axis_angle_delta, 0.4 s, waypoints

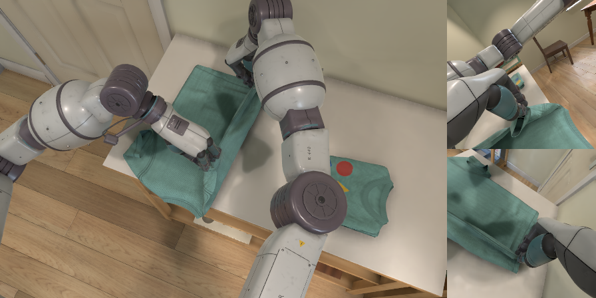R 932 7 824, -2 -36 -93, 3 93 -36, 0, tips 19 53 153, 31 64 156, 6 63 154. L 621 12 911, 0 -24 -97, 0 97 -24, 0, tips 22 -49 154, 31 -65 155, 5 -60 154. Base. Camera 361 -210 1743, 34 21 -92, 40 -91 -6

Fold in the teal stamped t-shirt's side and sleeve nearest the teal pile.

right position: 0.0 0.0 0.0; rotation: -0.98 0.02 -0.19 0.1; thumb: 0.7 3.5 -1.6; index: -0.3 -2.7 -1.3; middle: 0.0 -1.0 -0.5
left position: 0.2 3.0 -1.8; rotation: -1.00 0.07 0.01 2.4; thumb: 0.4 -3.6 -1.7; index: -0.3 2.5 -1.2; middle: 0.2 1.1 -0.6
